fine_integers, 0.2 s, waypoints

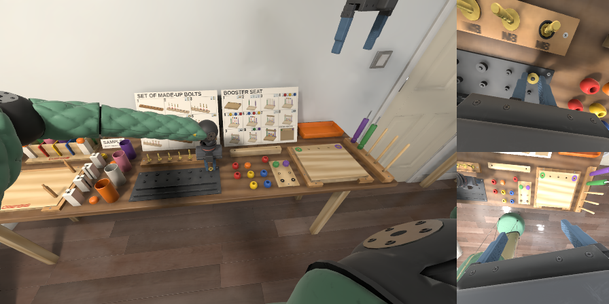R 490 -556 525, 0 0 -100, 0 -100 0, 110. L 692 -192 20, 0 0 -100, -30 -95 0, 23. Base. Camera 138 -41 620, 69 -30 -66, -40 -92 0
48970,-55584,52451,-31400,5,33,11000,69241,-19212,1972,-31041,4797,0,2275,0,0,0

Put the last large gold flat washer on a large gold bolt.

48994,-55598,52435,-31393,4,25,11000,69672,-19338,4099,-31041,4795,1,0,0,-3,2
